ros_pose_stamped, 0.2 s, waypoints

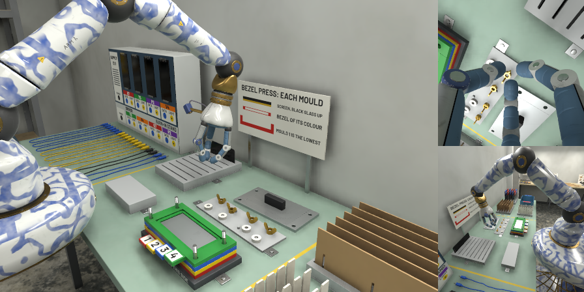R 533 -3 120, -31 -1 -95, 95 9 -31, 15, tips 0 -16 147, 14 8 146, -13 8 146. Base. Camera 96 -732 473, 51 78 -35, 83 -55 -2
pose: {position: {x: 0.5330, y: -0.0026, z: 0.1202}, orientation: {x: -0.667, y: -0.728, z: 0.111, w: 0.112}}
gripper: {position: 0.0154}
thumb: {thumb_x: 0.0000, thumb_y: -0.0158, thumb_z: 0.1470}
index: {index_x: 0.0136, index_y: 0.0079, index_z: 0.1464}
middle: {middle_x: -0.0134, middle_y: 0.0079, middle_z: 0.1462}
base: {forward: 0.0000, left: 0.0000, turn_left: 0.000}

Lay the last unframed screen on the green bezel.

pose: {position: {x: 0.5967, y: 0.0757, z: 0.1159}, orientation: {x: -0.672, y: -0.735, z: 0.062, w: 0.066}}
thumb: {thumb_x: 0.0000, thumb_y: -0.0167, thumb_z: 0.1461}
index: {index_x: 0.0131, index_y: 0.0079, index_z: 0.1464}
middle: {middle_x: -0.0135, middle_y: 0.0079, middle_z: 0.1462}
base: {forward: 0.0003, left: 0.0003, turn_left: 0.000}
